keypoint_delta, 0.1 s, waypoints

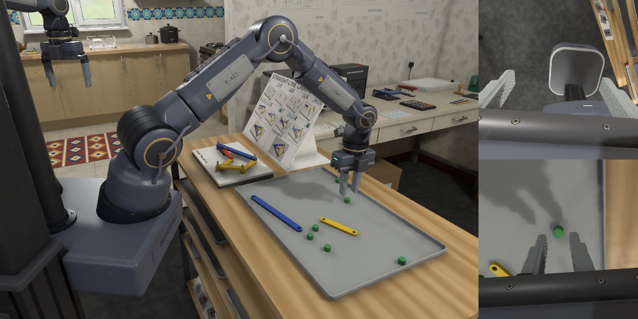R 306 487 821, 0 100 0, 95 0 32, 28. L -533 209 1032, 0 100 0, 99 0 -14, 110. Base. Camera 536, -1 42 91, 100 2 0

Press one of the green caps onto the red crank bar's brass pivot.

R501499500499500499499500500 L500500500500500500500500500 B500500500
